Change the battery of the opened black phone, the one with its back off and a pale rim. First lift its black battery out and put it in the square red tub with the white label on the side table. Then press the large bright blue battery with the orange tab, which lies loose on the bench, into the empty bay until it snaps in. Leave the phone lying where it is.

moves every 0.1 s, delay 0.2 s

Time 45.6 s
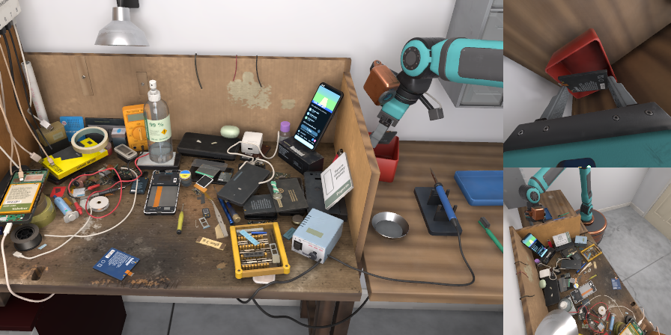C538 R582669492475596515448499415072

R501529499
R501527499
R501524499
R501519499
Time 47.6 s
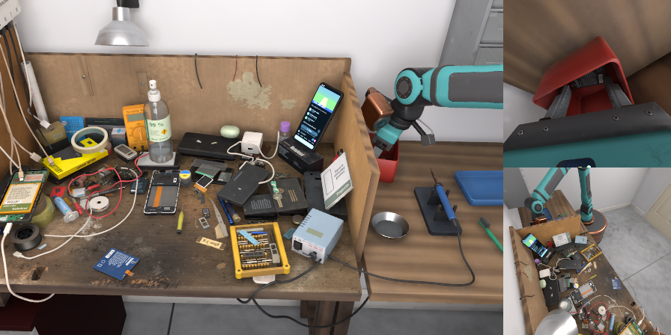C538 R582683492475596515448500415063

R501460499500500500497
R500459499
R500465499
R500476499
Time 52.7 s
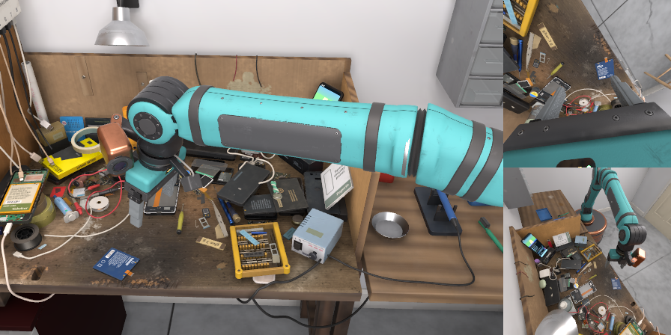C538 R454658414483598510454501411085

R461535492494498489500
R475529496495498492500
R485522498497498494500
R494512499498499497500
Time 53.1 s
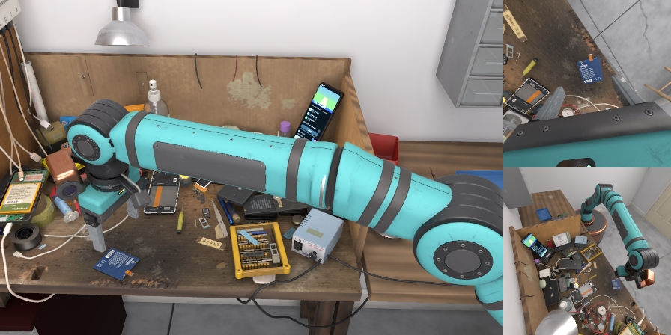C538 R439669410496600502456500410088

hold
hold
hold
hold
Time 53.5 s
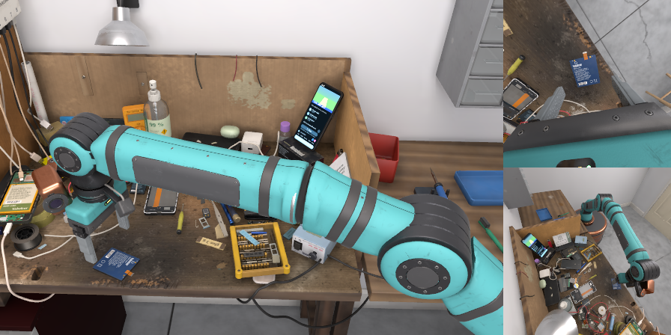C538 R436674410500600500457500410088

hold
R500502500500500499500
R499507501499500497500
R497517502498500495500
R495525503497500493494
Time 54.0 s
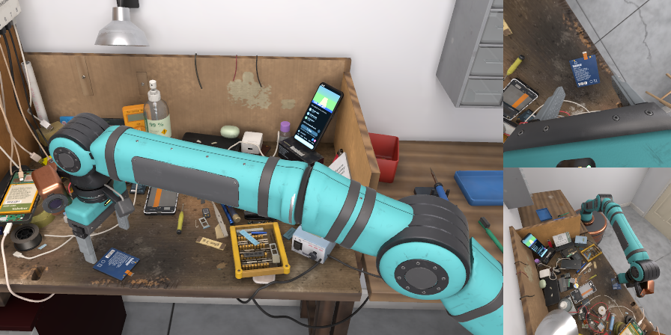C538 R436675410500600500457500410088

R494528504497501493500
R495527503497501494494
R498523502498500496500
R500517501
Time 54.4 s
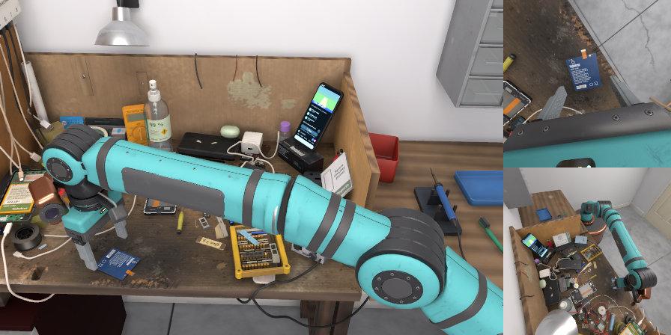C538 R434684412508600496456500410078

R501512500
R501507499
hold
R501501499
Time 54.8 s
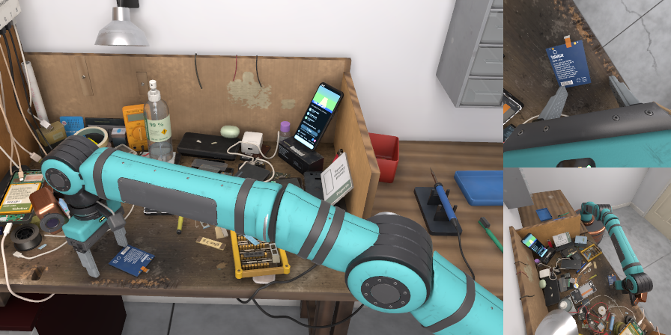C538 R433689412510599495457500410078

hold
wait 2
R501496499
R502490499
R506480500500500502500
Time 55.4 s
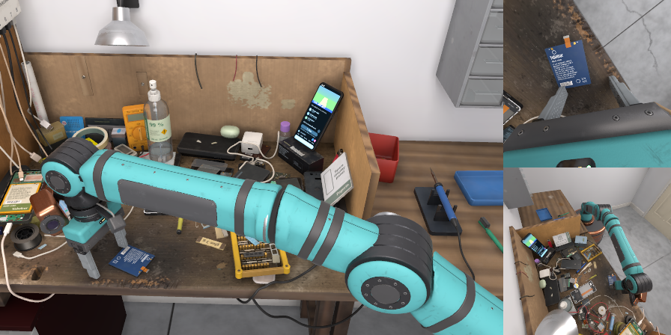C538 R433689412510599496457501410078

R513470500501501503505
R521466501503501506500
R527468501504501507510
R526473501503501507500
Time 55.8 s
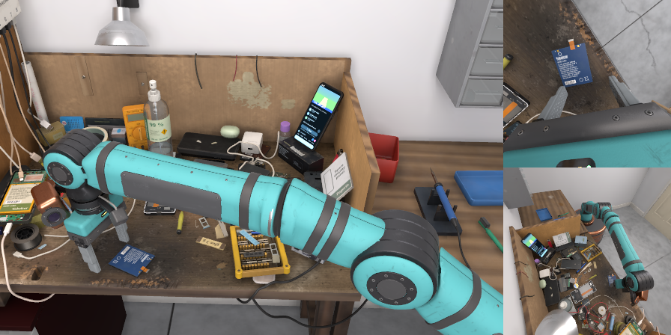C538 R436682412507600496456500410083

R521481500502501506500
R513489500
R507494499501500502500
R503497499
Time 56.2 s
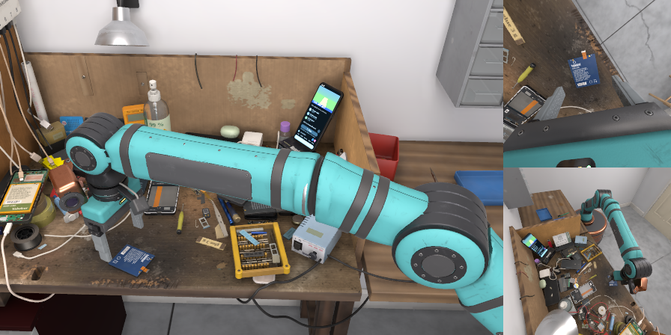C538 R443676413500600499455499411088

hold
hold
R499503500500500498500
R498510501499500497497
R495521503497500494500
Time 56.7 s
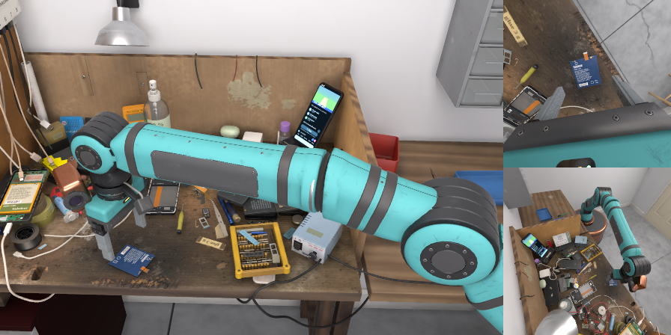C538 R444675413500600500455500411088

R494529504496500492495
R494530503497499493500
R496526502498499495497
R499518500
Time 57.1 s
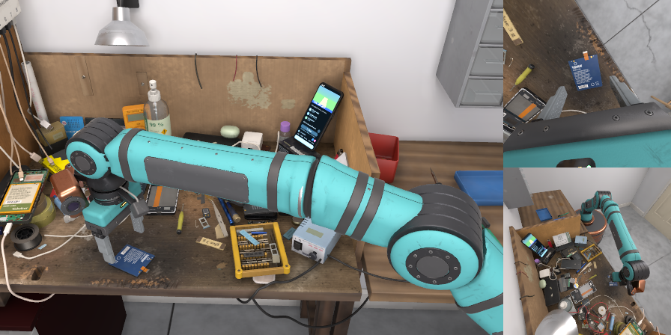C538 R442682414506600497455500410080

R500511500
R501505499
hold
hold
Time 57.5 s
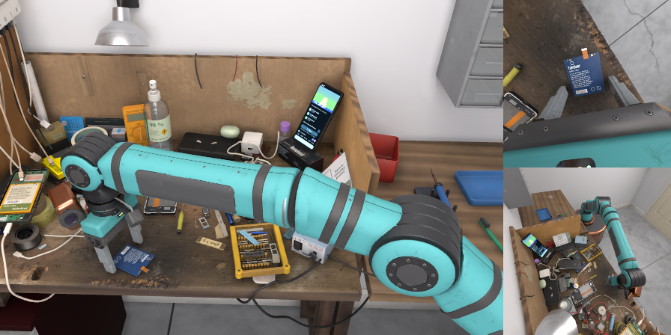C538 R441688415509599496456500410077

hold
hold
R501499499500500500495
hold
R501500499
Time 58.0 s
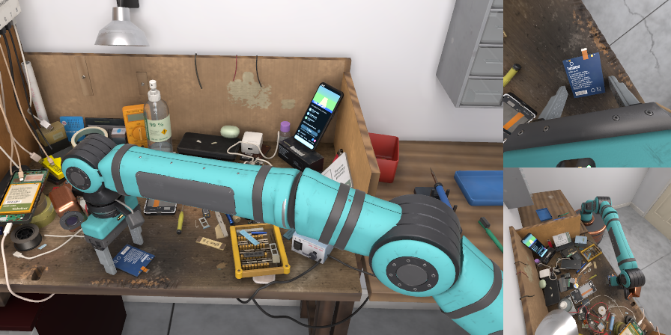C538 R441689414509599496456500410077

R501501499
hold
R501501500
R501501500
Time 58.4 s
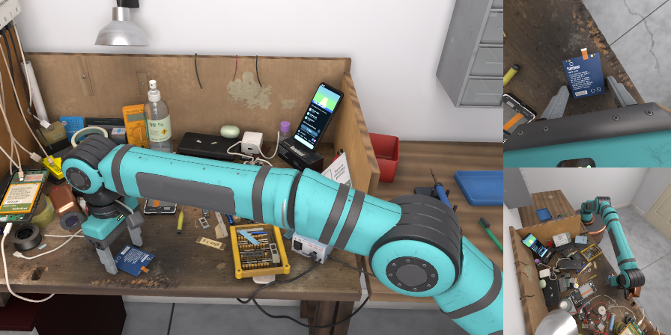C538 R441690414510599495456500410072

hold
R501498499
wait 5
R501498499500500500485
hold
hold
hold
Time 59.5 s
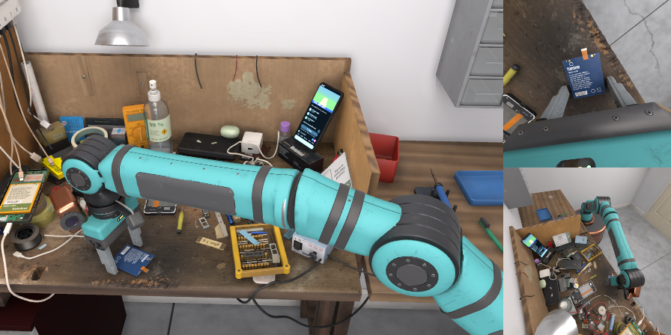C538 R441690414510599495456500410061

R500498500500500500490
hold
R501497499
R501494499
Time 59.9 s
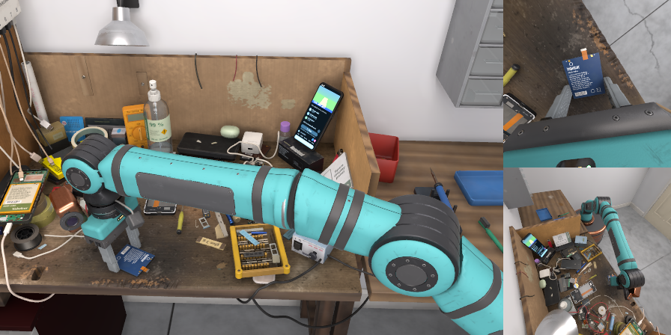C538 R441690415510599495456500410060

R501489499
R501481500
R502475501500497501500
R503474504500492501500
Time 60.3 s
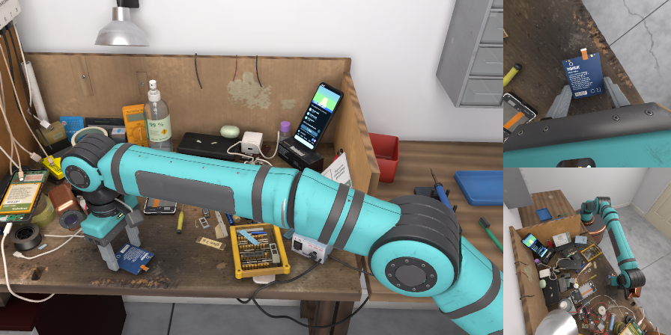C538 R441687415510599495456500410060

R504479507500486502500
R505485511499481502500
R506490513499477502500
R507492514499475502500
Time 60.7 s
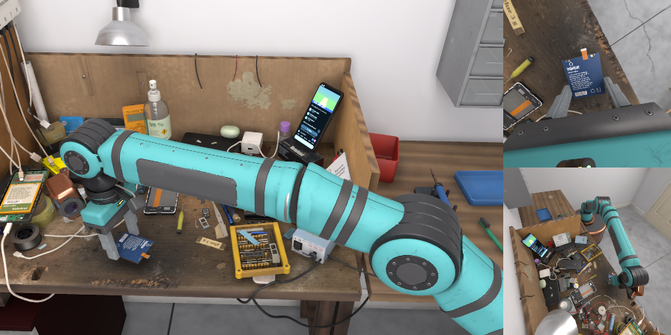C538 R442681417509600496468499405060

R507493514499474502500
R507493514499474502500
R507494515499474502500
R506494515499474502500
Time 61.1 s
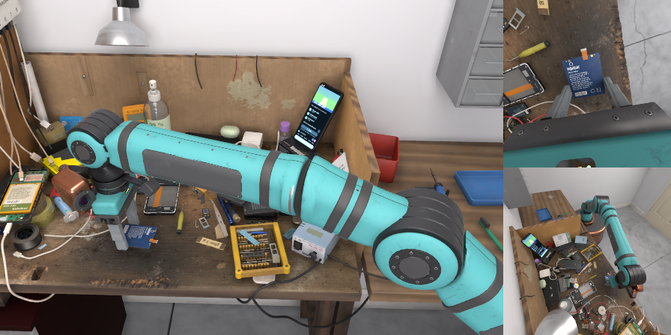C538 R443679421507600497495497400060

R506494514499474502500
R506494514499474502500
R507494514500474502500
R507494515500474502500
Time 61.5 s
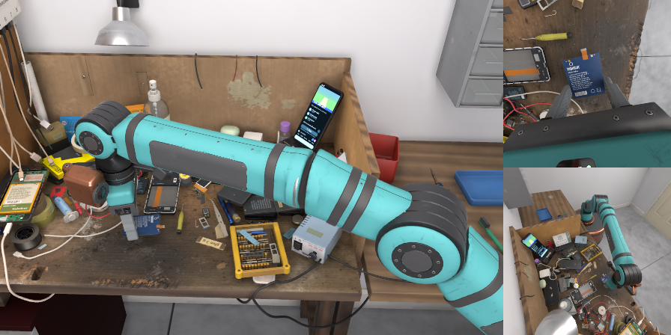C538 R445677426506600498524496403060

R507494515500474501500
R507493515500474501500
R507493514500473501500
R507493514500473501500
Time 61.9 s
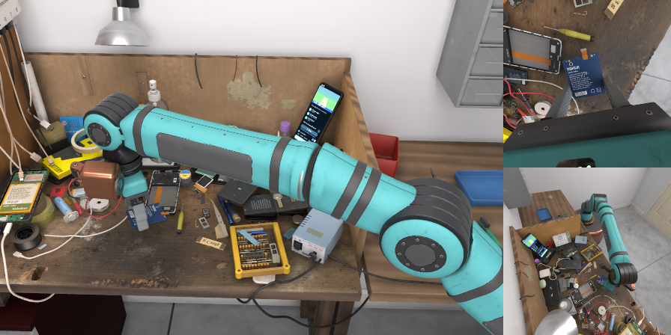C538 R447676432505600499551497414060

R507493514500474501500
R507494515500474501500
R507494515500474501500
R507494515501474501500
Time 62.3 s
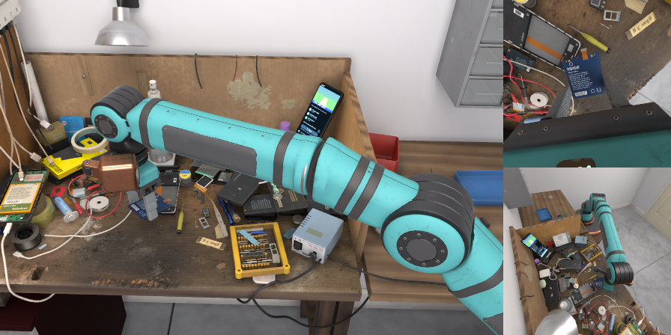C538 R449675436504600500574497433060

R506493514501474501500
R506493514501474501500
R507493514501474501500
R507494515501474501500
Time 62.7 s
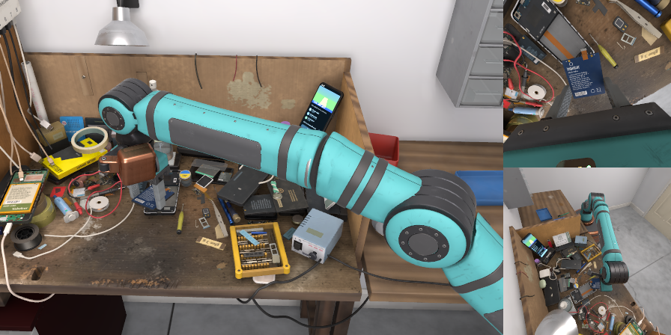C538 R451673441502600501590499457060

R507494515501474501500
R506496515501475501500
R506499514501478500500
R505505514501483500500
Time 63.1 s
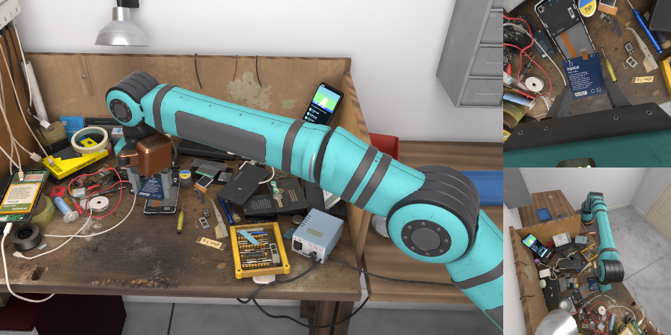C538 R452672446501600502599500485060

R503512513501489500500
R502518513500494500500
R501521512
R501518510
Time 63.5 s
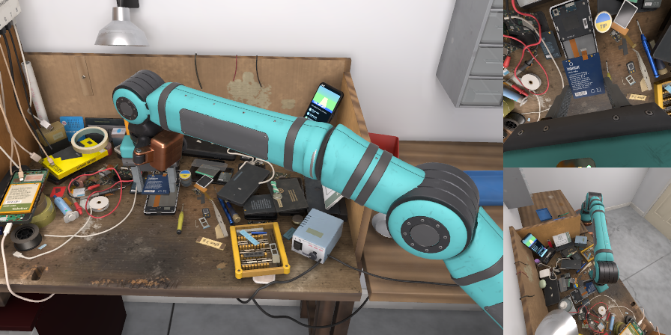C538 R453675451500600503600500500060

R501513507
hold
hold
hold
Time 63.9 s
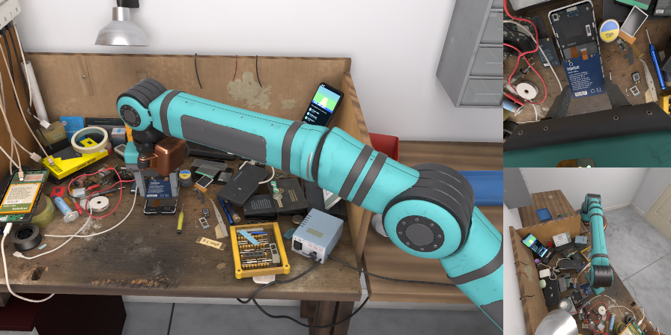C538 R453681454500600503600500501060

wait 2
R501501500
R502505500500499501500
R502511501
R502514502
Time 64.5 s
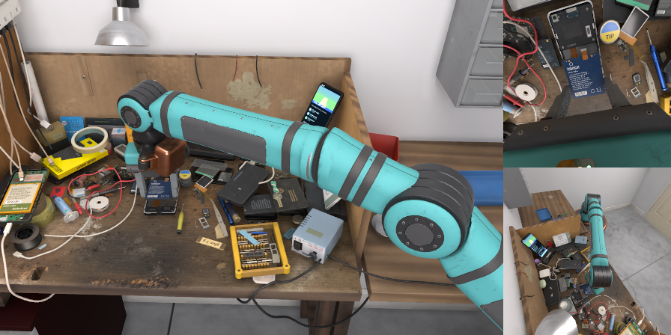C538 R453681454500600503600500501060

R502513501
R501510500
hold
hold
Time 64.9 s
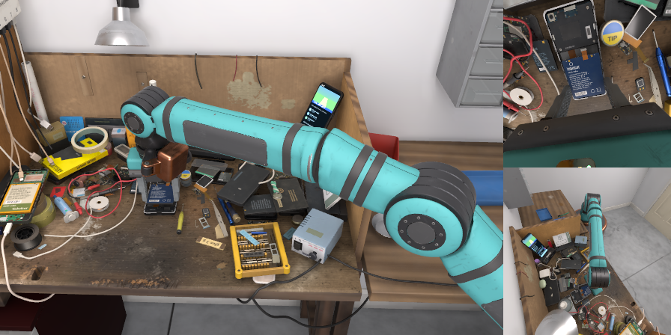C538 R454686455500600502600500502060

hold
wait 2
R501499500
R501500500
hold
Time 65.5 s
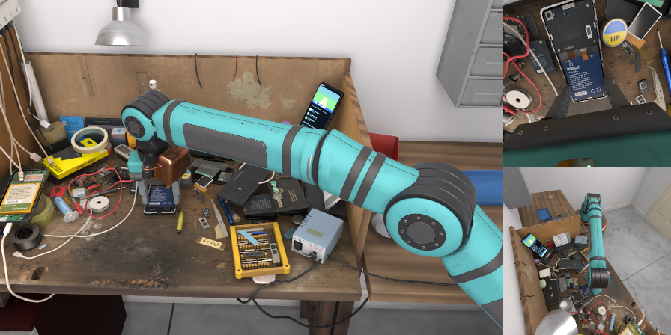C538 R454687455499600503600501502060

R501500499
R501500499
R501501499
R501501499
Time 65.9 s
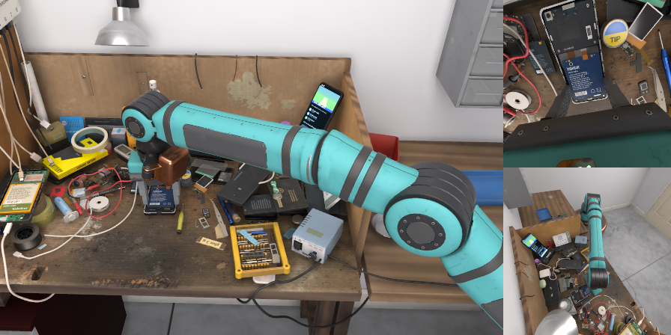C538 R454688455499600503600501502060

R501502499
R501498499
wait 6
R500498500
hold
R500497501
R501497501
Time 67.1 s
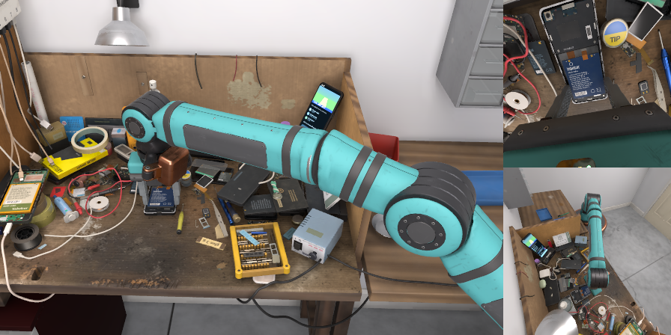C538 R454688455499600503600500502060

R501497501
R501497501
hold
R501497501
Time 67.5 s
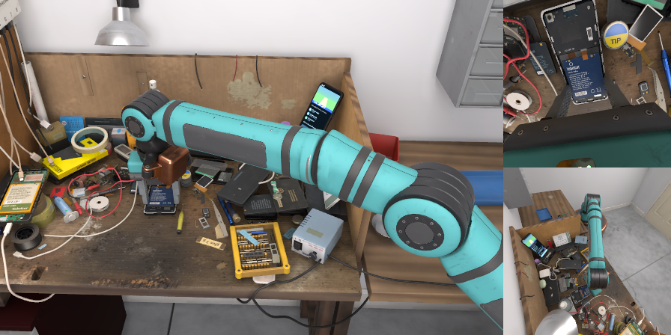C538 R453688456499600503600501502060

hold
R501497501
hold
hold
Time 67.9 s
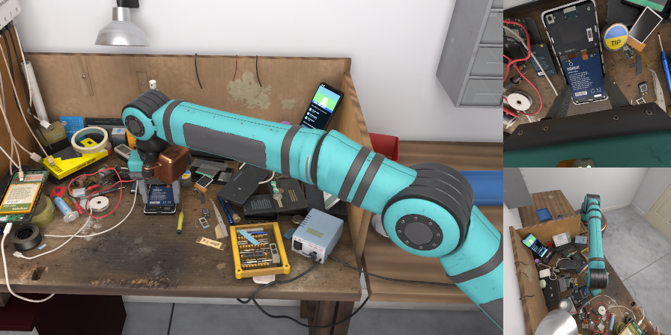C538 R453688456499600502600500502060

R501497500
R501497501
hold
hold
R501499500
